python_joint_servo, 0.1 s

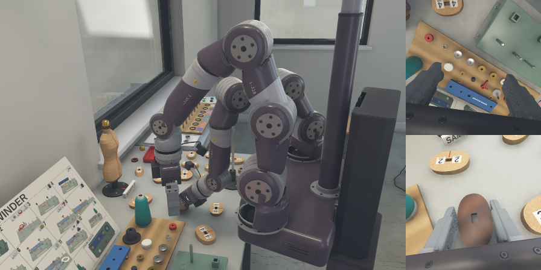R joints -48 32 47 97 -124 48 -3, 428 20 36, 76 -7 -64, -10 -100 -1, 51. L joints 11 -6 14 133 0 39 28, 295 234 216, 0 -1 -100, -63 78 0, 94. Torso joints 696. Base. Camera -178 877 756, 46 -79 -41, -87 -49 -3
right.servo_j([-0.845, 0.561, 0.826, 1.698, -2.170, 0.839, -0.044])
right.gripper.move(0.051)
left.servo_j([0.189, -0.101, 0.243, 2.321, 0.007, 0.678, 0.482])
left.gripper.move(0.094)
torso.move(0.696)
base.move(0.000, 0.000, 0.000)

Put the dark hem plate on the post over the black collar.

right.servo_j([-0.762, 0.382, 0.769, 1.843, -2.226, 0.723, -0.191])
right.gripper.move(0.041)
left.servo_j([0.187, -0.101, 0.243, 2.321, 0.006, 0.678, 0.485])
